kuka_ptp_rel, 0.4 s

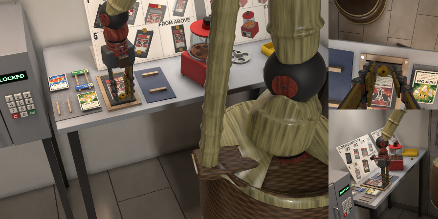R joints -48 13 38 96 0 33 -153, 375 382 45, 0 -1 -100, -36 93 -1, 33. Torso joints 244. Camera -567 368 775, 75 -10 -65, -13 -99 0

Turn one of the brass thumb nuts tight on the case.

PTP_REL {A1 -0.07, A2 0.07, A3 -0.03, A4 -0.06, A5 -0.05, A6 0.09, A7 -8.10}
GRIP(0.0)
